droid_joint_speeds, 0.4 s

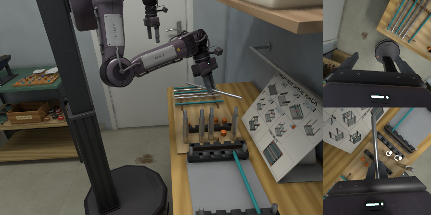R joints -13 20 -4 115 -18 -95 94, 404 -299 220, 14 -32 -94, -92 -40 0, 11. L joints 105 61 -118 125 -74 -2 152, 371 244 333, 0 0 -100, 0 -100 0, 110. Torso joints 945. Base. Camera -86 -1015 634, 30 81 -49, 92 -39 -8

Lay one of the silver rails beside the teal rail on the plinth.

[-0.15, -0.11, 0.48, 0.01, 0.21, -0.07, -0.01, 0.93, 0.00, 0.00, 0.00, 0.00, 0.00, 0.00, 0.00, 0.00, 0.000, 0.000, 0.000, 0.000]
